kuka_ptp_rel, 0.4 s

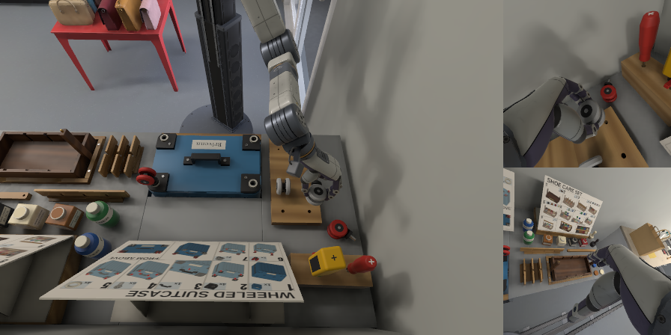R joints 114 10 -87 110 -102 95 -81, 446 68 466, 0 0 -100, 100 0 0, 96, tips 15 -12 123, 21 106 124, 4 106 125, -13 107 122, -28 104 102. L joints -6 33 40 88 -8 -89 90, 304 734 120, 21 15 -97, 57 -82 -1, 32, tips 15 -22 124, 24 -70 125, 6 -68 124, -10 -43 56, -22 -42 51. Torso joints 820. Base. Camera 618 762 723, -38 -30 -87, -63 78 1

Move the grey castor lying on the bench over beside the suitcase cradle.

R: PTP_REL {A1 -0.04, A2 -0.02, A3 -0.04, A4 0.05, A5 -0.05, A6 -0.01, A7 0.07}
L: PTP_REL {A1 -4.63, A2 -0.52, A3 -6.43, A4 8.90, A5 9.81, A6 9.28, A7 -13.36}
L: GRIP(16.7)
